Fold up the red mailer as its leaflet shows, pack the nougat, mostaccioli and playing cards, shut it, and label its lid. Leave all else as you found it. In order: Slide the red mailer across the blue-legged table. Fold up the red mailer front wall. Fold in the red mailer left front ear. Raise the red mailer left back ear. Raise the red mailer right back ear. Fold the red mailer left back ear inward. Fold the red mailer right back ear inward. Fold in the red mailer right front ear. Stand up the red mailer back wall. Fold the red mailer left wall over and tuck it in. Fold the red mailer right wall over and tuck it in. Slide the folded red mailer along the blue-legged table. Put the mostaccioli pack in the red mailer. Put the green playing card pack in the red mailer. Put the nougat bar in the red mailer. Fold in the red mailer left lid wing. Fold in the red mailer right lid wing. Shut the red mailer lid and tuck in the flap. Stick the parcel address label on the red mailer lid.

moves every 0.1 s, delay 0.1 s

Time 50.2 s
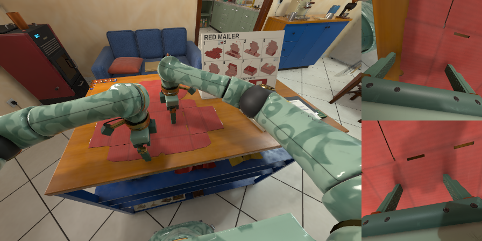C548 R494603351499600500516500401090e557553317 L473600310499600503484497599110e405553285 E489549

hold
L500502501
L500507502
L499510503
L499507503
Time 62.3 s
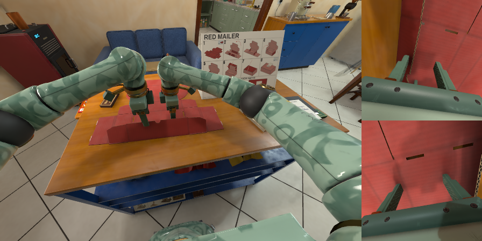C548 R494603351500600500516500401089e557553317 L469591335500600503485497599055e413547290 E489549

L500495492
L502489483500500500505
L503489477
L504491473
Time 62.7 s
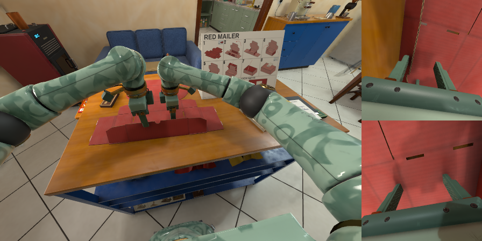C548 R494603351500600500516500401089e557553317 L470588331500600503485497599060e411545289 E489549

L504492472
L503491472
L494483474498500500500
L482476476496500500486
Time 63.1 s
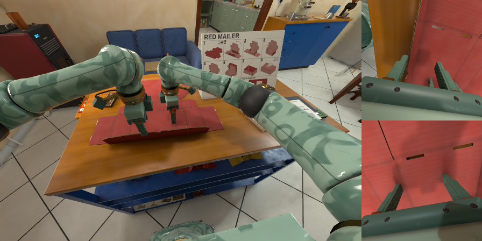C548 R494603351500600500516500401089e557553317 L471584319500600504485496599060e406540287 E489549

L470481474e471486480
L462489471498500500489e465494473
L459496470
L460502470
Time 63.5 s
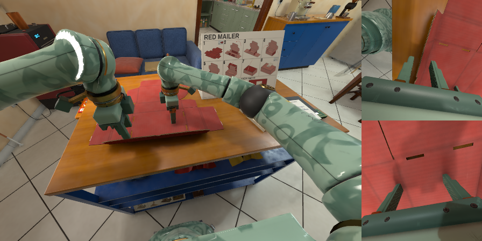C548 R494603351500600500516500401089e557553317 L460576307500600502484498599035e394534278 E489549

L467512474
L475523480
L485536490
L493542497499500500497
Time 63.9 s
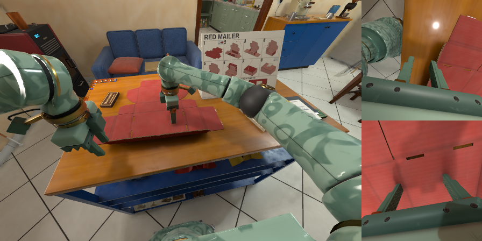C548 R494603351500600500516500401089e557553317 L445581295500600501484499599035e381538264 E489549

L497529500
L499509501
hold
hold
